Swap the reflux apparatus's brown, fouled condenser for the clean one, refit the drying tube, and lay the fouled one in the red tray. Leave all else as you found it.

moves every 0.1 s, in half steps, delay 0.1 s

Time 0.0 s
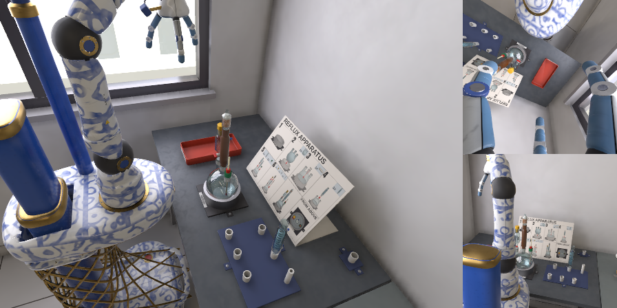C541 R462578460500600500465500594142t500418647i571541647m429541647e419557404

hold
R510508494t500506500i495497500m505497500
R524520488t500512500i490494500m510494500
R542538476t500511500i490494500m510494500
R558554468t500509499i491495499m509495499
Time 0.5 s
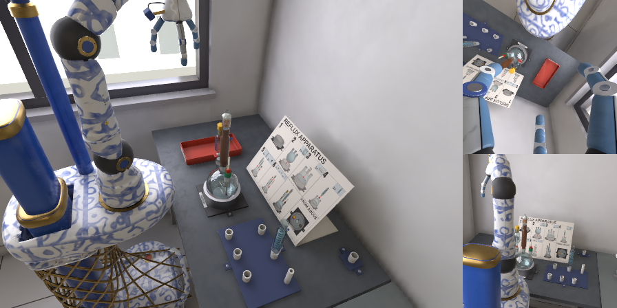C541 R465581458499600500465500594129t500427647i563536647m437536647e419557404

R570562462t500506500i491495500m509495500
R575566460t500505500i490495500m510495500
R575568458t500506500i490494500m510494500
R576568456t500507500i490494500m510494500
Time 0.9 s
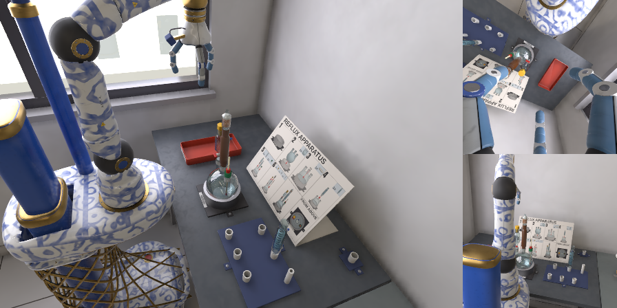C541 R479594450499600500465499594106t500436647i551530647m449530647e419557402

R578570456499498498500t500508500i490494500m510494500
R577570458t500508500i490494500m510494500
R572574463t500508500i490494500m510494500
R562582467t500508500i490494500m510494500
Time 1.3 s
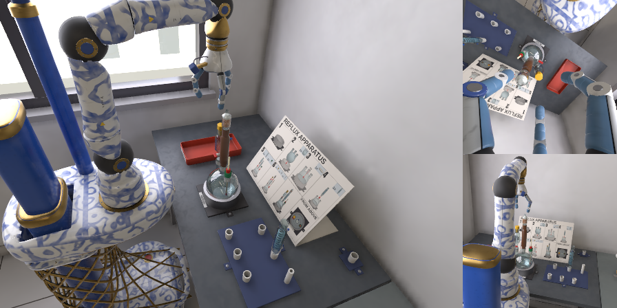C541 R495609442499600500464499593081t500446647i539523647m461523647e423557405

R544588474t500508500i490494500m510494500
R524590486t500511500i495497500m505497500
R510576494501500496500t500512500i496498500m504498500
R502558501t500512500
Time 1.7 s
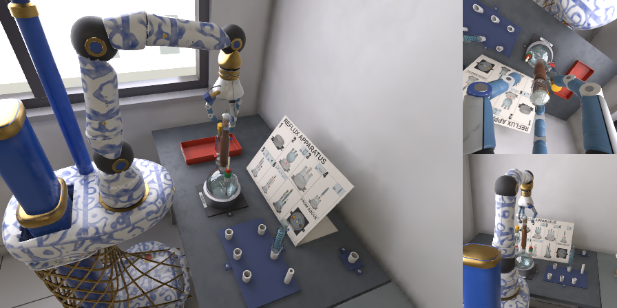C541 R503629437499600500464500593056t500460647i529517647m471517647e428557408

R500534500t500503499i493496498m507496498
Rt500510497i484491494m516491494
R500502500t500503499i498499499m502499499
Rt500509498i494497498m506497498
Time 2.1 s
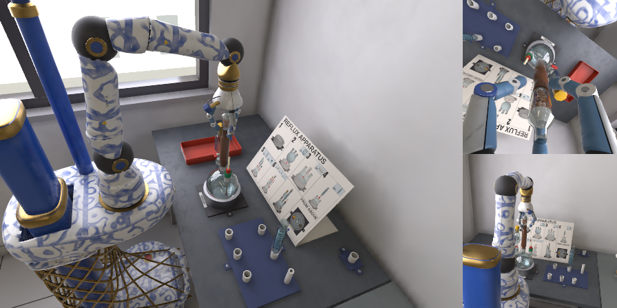C541 R503633437500600500464500593034t500469645i519511644m481511644e428557408

Rt500498502i509505503m491505503
hold
hold
hold
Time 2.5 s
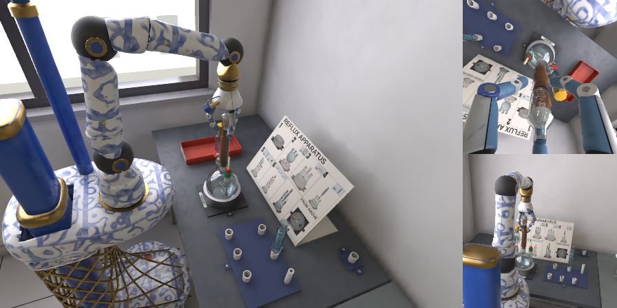C541 R503633437500600500464500593046t500468647i527515646m473515646e428557408

hold
R501506502t500503500i498499500m502499500
R501510504t500504499i496498499m504498499
R501508502t500503500i499499500m501499500
Rt500505500i496498500m504498500
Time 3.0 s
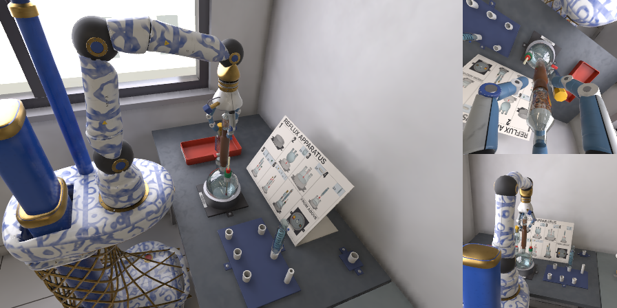C541 R503634438500600500464500593042t500471646i525515646m475515646e428557408

hold
Rt500505500i496498500m504498500
Rt500505500i496498500m504498500
R500500500t500505500i497498500m504498500
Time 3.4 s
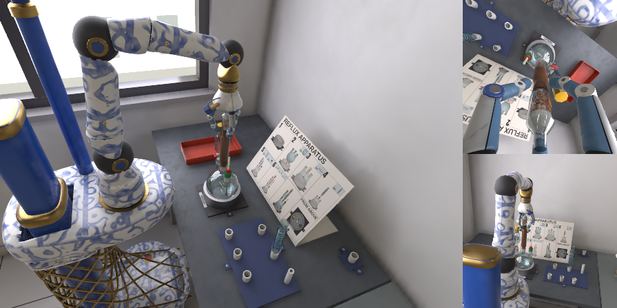C541 R503634438500600500464500593034t500476647i522513646m478513646e428557408

Rt500505500i496498500m504498500
Rt500505500i496498500m504498500
Rt500505500i496498500m504498500
Rt500501500i501500500m501499500
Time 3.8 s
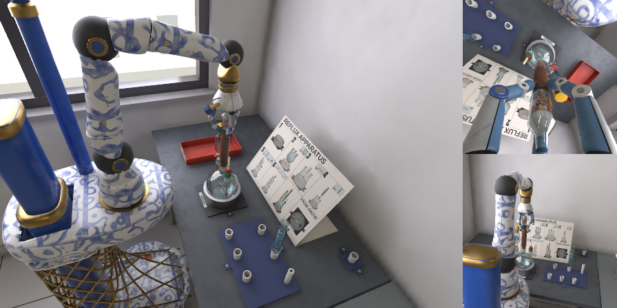C541 R503635438500600500464500593024t500482647i518511646m482511646e428557408

Rt500505497i494496497m506496497
Rt500509495i488492494m512493494
Rt500513493i483490491m516490491
R500498500t500512494
R500488500i485491492
R500476500m515491492
